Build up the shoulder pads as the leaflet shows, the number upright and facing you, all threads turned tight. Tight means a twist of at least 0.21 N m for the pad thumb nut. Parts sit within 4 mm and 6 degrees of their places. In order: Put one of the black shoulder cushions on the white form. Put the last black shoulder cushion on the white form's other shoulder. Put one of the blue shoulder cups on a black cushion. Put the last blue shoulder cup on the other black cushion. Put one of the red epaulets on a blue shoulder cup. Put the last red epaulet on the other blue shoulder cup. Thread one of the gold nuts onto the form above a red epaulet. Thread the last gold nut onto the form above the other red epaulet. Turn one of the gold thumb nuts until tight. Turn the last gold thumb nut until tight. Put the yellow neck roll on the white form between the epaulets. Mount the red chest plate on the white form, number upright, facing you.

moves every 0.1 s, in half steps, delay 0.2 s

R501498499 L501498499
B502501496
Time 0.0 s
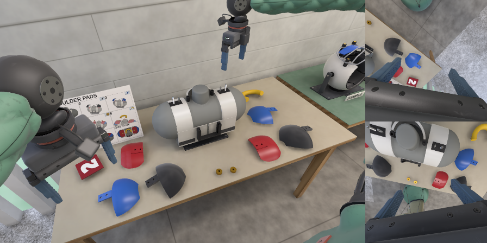C542 R550591434500600500569500572110e673535402 L452585304500600500431500428110e443554180

B506502484
B511504469
B516506454
L501498501 B521507442
B525508432
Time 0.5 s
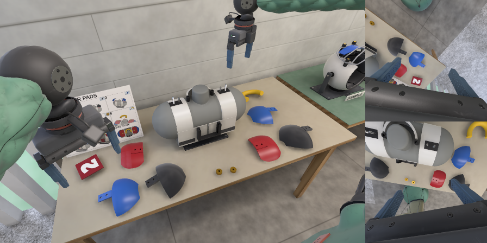C542 R558590438500600500573500568110e677535400 L452585314500600500426500432110e437554189

B526508429
B527508426
B526508429
B524507435
B520506445
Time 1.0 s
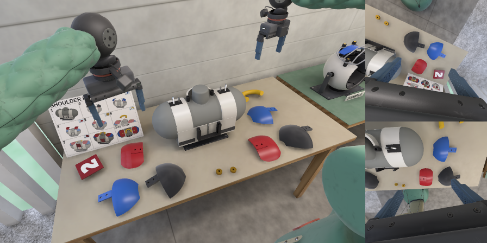C542 R597591452500600500589500545110e702535381 L461585361500600500411500455110e412554248

B515505457
R501496496 B509503474
hold
hold
hold
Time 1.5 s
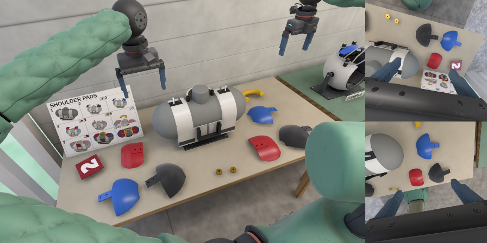C542 R617591455500600500594500533110e712535370 L470585382500600500406500467110e407554275

hold
hold
hold
hold
hold
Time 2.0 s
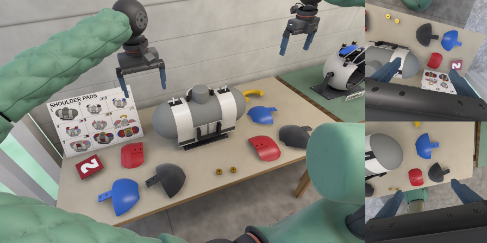C542 R617591455500600500594500533110e712535370 L470585382500600500406500467110e407554276

R517498494500500500460 L497492489500500500460
R534502490500498500460 L491496480500502500460
R560522485500488503460 L488532475501510499460
R580546482499474504460 L488574475503522497471e467554486
R584568483497456509471 L486600476504538493500e460572484
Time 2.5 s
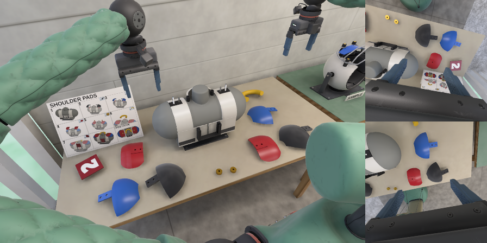C542 R623593453500600500593500537085e718540368 L468587379500600501405501470066e405557273

R576580483496444510500 L487604479505550491500e457580482
R562594484498436511500 L485610481507556490500e458586480
R545602484500436511500 L485608481508556491500e464584477
R532610486502436513500 L484608479511556491500e468584473
R522606488502436513500 L484604482512556493500e472582474
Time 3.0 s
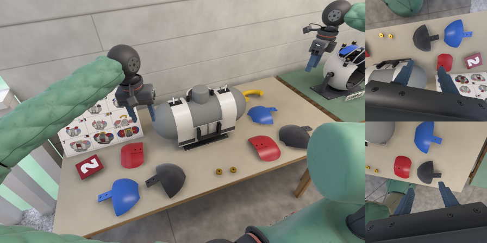C542 R640612450492600496568508573056e737562367 L465612375508600504401507508056e396573268

R521606487503436514500 L484606482512556493500e478576474
R525612488505436515500 L485610481512558493500e479576467
R532610486508436515500 L485608481514556494500e485570467
R536604485508438515500 L487604482517554494500e489564465
R540602483509438517500 L488604483518554495500
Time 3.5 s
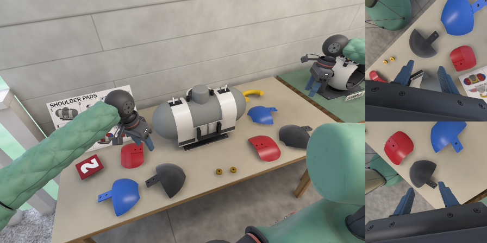C542 R648645447482598491509510599056e752598367 L461644370518598509421509561056e388599256

R545602482509440517500 L487606482518554495500
R546600483509450514500 L488604483514546497500
R543592483509460511500 L488596486513534498500
R532572486506476505500 L493574490508518500500
R518546489 L497546494
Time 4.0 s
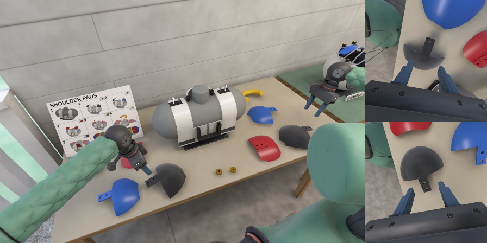C542 R659670443474596488464502593056e759624360 L458669366526596512453502588056e387612248

R508520494 L498524496500500500500
R501504496
hold
hold
hold
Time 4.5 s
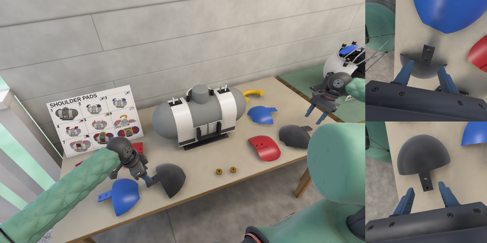C542 R662679442473596488458500591056e761637355 L458679365527595513457500590056e387617246

hold
R500494497
R501492496 L500496497
hold
hold
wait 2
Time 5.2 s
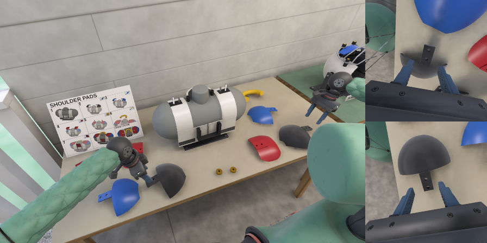C542 R662678441473596488458500591056e761638354 L458678365527595513457500590056e387617246

hold
Re499500504
Re496508507 Le499504507
Re497512506
Re496512507
Re495516509
Re495526506
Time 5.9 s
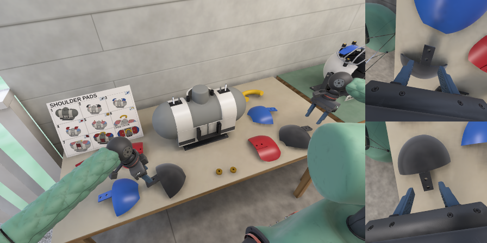C542 R662678442473596488458500591056e760643355 L458679365527596513457500590056e387617246

Re490530510
Re489536509
Re488546507
Re483554509
Re483554509
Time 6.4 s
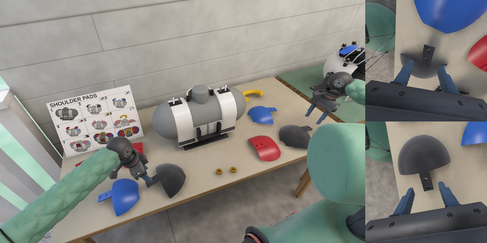C542 R662678442473596488458500591056e757656356 L458678365527595513457500590056e387617246

hold
hold
hold
hold
R496516496e506482500 L504516501500502500500
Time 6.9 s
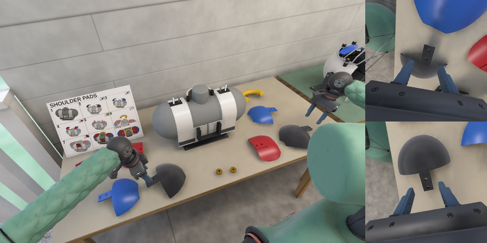C542 R662678442473596488458500591056e755663357 L458678365527595513457500590056e387618246

R491536495499498501500e511466497 L509534505
R487556491e507480496 L513554507500502500500
R484560491500498500500e500506497 L516560507500502500500
R487550491 L513548504500502500500
R493530493 L509532503
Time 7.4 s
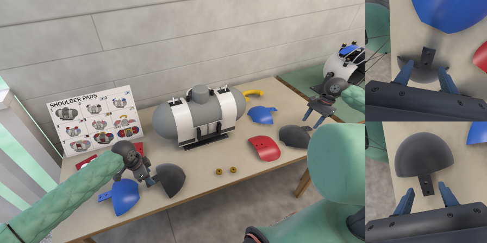C542 R660689440473595487456500590056e756661355 L460689367527595512458500591056e386617251

R497510494500500500500 L504512498
R498502496
L500498497
hold
R501496499500500500466 L500498500500500500466
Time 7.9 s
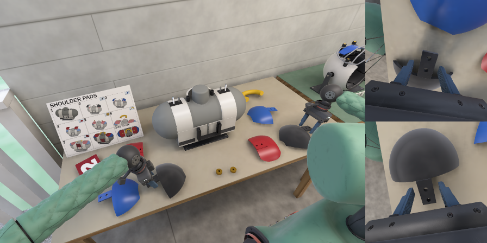C542 R658693440473595487456500590056e756662354 L461693367527596512459500591056e386618253

hold
hold
hold
hold
hold
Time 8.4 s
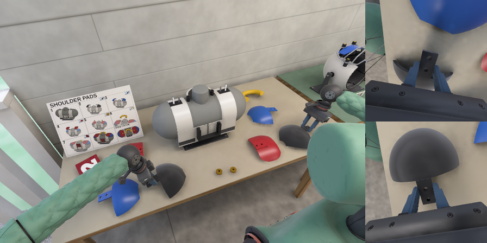C542 R658693440473595486456501590031e756662355 L461693368527596512459500591031e386618253

R500494497500500500490 L500494497500500500490
R497476497 L499480499
R492458500 L499462499
R483454503499504499500e504444528 L497456500499496499500
R477460504499510499500e504424531 L496456502497492500500
R475460504497514497500e497450533 L494456503497490500500
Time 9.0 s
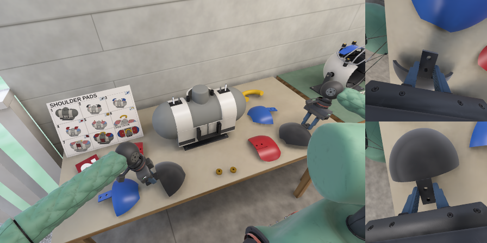C542 R657688440473595486456501590031e756660356 L461688368527596512458500591031e386617252

R475462504497514497500 L494456503496488499500e500480506
R473464505497512497500 L494456503496488499500
R469462507496520496500 L493452504494480500500
R462454508493536493500 L490446505490466499500
R456450509491546492500 L489440506487456499500
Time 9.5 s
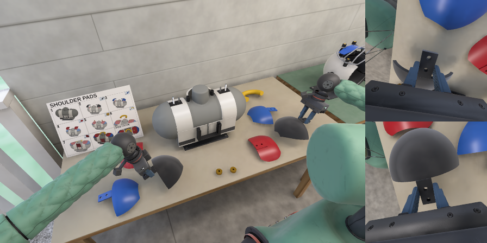C542 R649678442475596487470505595031e753654366 L460676369525596511447504584031e386613252

R452448510490552490500 L489436509487450499500
R447442513488560489500 L488428513484444499500
R442436515487566488500 L486422517484438499500e504460528
R437432515485572486500 L485418525483432501500e505448535
R435430516488576486500 L490418529483430501500
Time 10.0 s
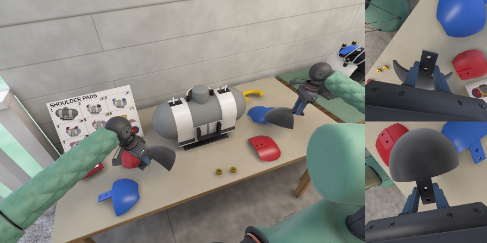C542 R636664446479597489521515597031e739664383 L456659372521597510414514549031e387607255

R437434515490572488500e428494583 L494424533484432499500
R440438512491568489500e444464571 L498430537486436500500
R441440513491568489500e453446565 L506436544487436502500
R440438515493570490500e453438562 L510440551487434502500
R431438515493574490500e446434564 L518444560487430502500
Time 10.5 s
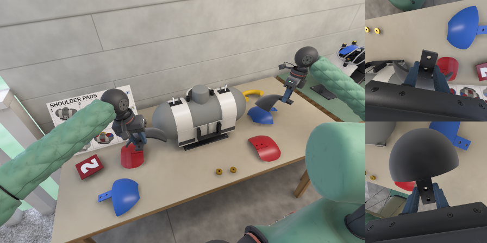C542 R621649450484598492572517568031e725662400 L455642381517598507402517496031e388596263

R428438515493578490500e444434560 L525452567489428503500
R424440514495578490500e436434560 L532460571489426503500
R420444515495580490500e428436559 L536464572492426503500
R416450514495580490500e423438556 L539472575492426503500
R411458513497580492500e418444552 L542478575493424504500
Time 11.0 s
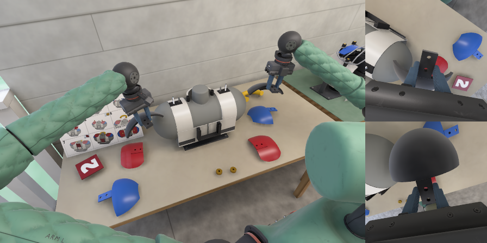C542 R602634454490599494599510505031e711644416 L460629398511599504425511435031e395578282

R410466512500578492500e417454548 L545484572492426506500
R408476513500578492500e411464545 L546488571495426506500e533470561
R406482513501580493500e418444538 L548492572495426506500e567450593
R404488512501580493500e433406525 L548494572495426506500e578438595
R401490512503574494500e434382518 L555494576496432507500e583444599
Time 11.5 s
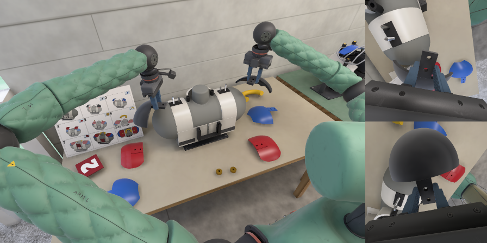C542 R576626459497600497573501432031e687626430 L473626420505600501489502401031e411560308

R397500513503564494500e424388514 L558502576499442507500e577470599
R406504513503544497500e427410511 L550506566499460504500e567484590
R431510509503520500500e442450509 L536510550501480501500
R462508503501506501500e465490508 L522508526
Re480506506
